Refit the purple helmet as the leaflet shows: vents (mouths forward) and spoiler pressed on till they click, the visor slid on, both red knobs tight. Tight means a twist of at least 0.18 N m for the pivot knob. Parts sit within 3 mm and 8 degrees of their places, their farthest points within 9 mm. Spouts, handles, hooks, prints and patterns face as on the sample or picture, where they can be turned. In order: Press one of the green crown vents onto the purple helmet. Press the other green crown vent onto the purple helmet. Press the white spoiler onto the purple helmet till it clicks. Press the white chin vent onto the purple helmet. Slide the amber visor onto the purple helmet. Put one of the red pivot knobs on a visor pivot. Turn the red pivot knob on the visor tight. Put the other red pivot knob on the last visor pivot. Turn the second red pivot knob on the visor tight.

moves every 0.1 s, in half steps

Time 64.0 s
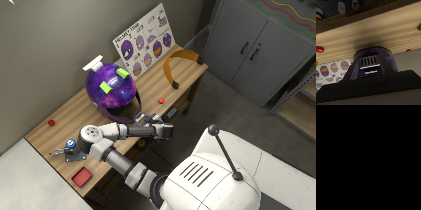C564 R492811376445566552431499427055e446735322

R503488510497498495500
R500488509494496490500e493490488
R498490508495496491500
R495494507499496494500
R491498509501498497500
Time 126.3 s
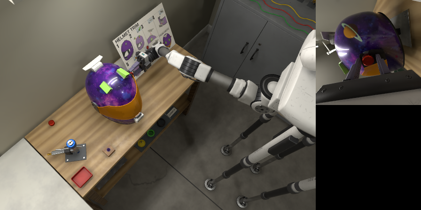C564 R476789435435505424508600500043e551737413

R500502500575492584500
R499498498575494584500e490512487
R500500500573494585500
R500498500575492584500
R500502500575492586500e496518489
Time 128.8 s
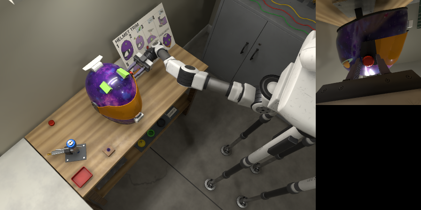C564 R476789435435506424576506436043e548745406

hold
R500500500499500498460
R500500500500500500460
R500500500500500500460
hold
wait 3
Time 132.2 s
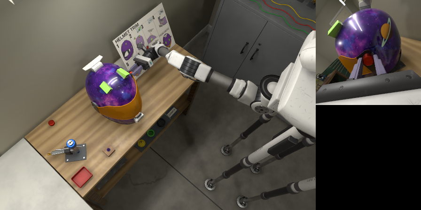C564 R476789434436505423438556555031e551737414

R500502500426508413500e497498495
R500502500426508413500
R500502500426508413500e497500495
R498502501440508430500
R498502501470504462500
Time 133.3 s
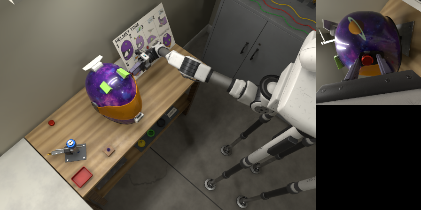C564 R476790434435505424498600508054e551737413

hold
hold
hold
R507498508
R517496518
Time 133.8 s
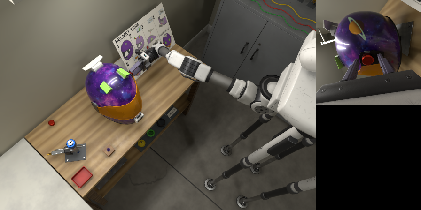C564 R477789435435506424498600509054e551737413

R536490528505500502500
R553482530513502502500
R569468521524504502500
R578458509533504502500
R583454502539504504500e492418452
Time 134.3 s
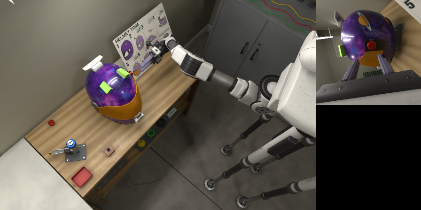C564 R493782441433518428497596527054e550726410

R586456502539502504500e499420457
R588460501539500504500e504428461
R588464501538500502500e505438460
R588468501539498501500e505448460
R589470503539498501500e504458461
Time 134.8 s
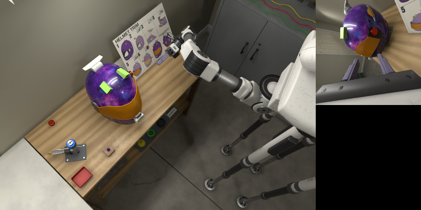C564 R516773442431539439495581558054e551709399

R589474503538496499500e502468462
R588476501538494499500e501474465
R588480501539494496500e500480468
R589482503539494496500e501486472
R589484503539492496500e501490477
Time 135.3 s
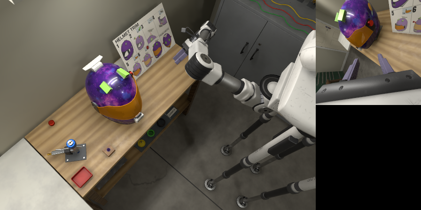C564 R538767443433558454493557582054e552702390

R590486505538490495500
R590486505537490493500
R590488505537490493500
R590490505537488493500e499498494
R592492504536488491500e501498497
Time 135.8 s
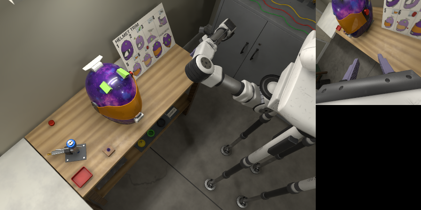C564 R561764445439574471487527595054e551701387

R592492504535488489500
R592492504534486488500
R591492507536486487500
R591492507535486485500e503496510
R592490506533486486500
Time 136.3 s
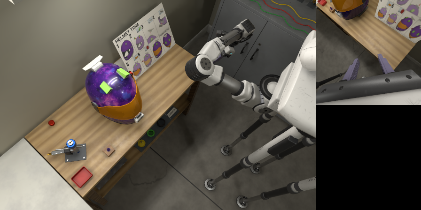C564 R585761446449585490477498597054e552701388

R592490506532484484500
R588492506530484483500
R578492505528486484500
R558492505521490488500
R536496503512494493500
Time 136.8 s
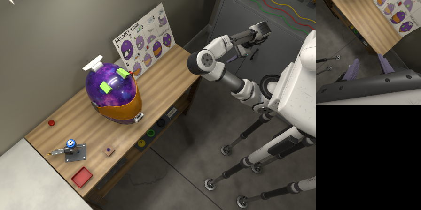C564 R604759448459591506465478591054e553700393

R517498502504498495500
hold
hold
hold
hold
B501502500
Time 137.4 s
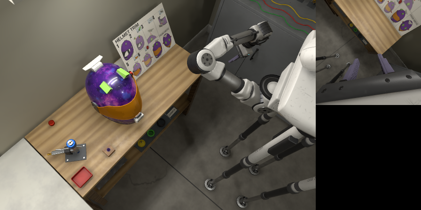C564 R605759448460591506465478591054e553700394

B501504500
B502507500
B503509500
B504512500
B505514500
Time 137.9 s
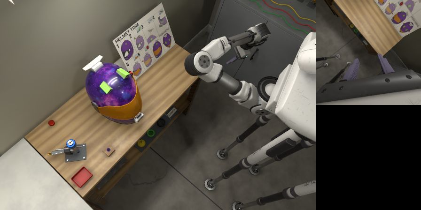C564 R602759445460591506465478591054e551700392

B506516500
B506518500
B507520500
B507523500
B508525500
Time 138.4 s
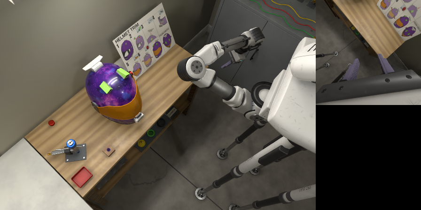C564 R593759438460591506465478591054e543700385

B509527500
B510528500
B511530500
B511532500
B511534500
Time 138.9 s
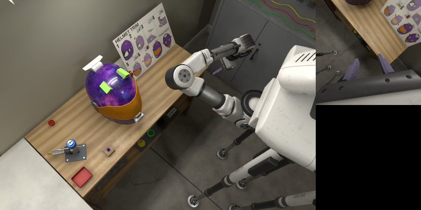C564 R581759427460591506465478591054e531700375

B512536500
B513538500
B513539500
B513540500
B514541500
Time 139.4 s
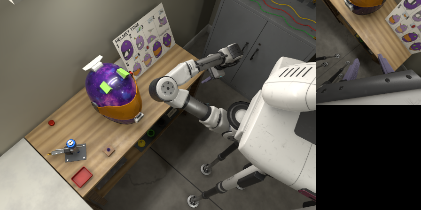C564 R565759413460591506465478591054e515700361

B515543500
B515544500
B515545500
B515546500
B516547500
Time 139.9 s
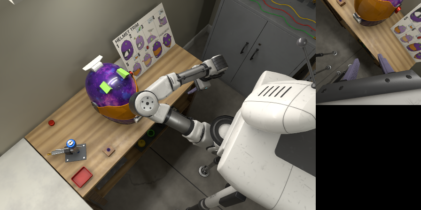C564 R547759397460591506465478591054e497700345

B516547500
B516548501
B516548501
B517548500
B517549500
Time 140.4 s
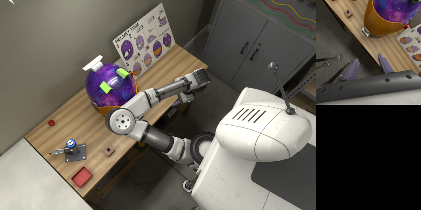C564 R527759380460591506464478591054e477700328

B517549500
B516549500
B516549500
B516549500
B516548500
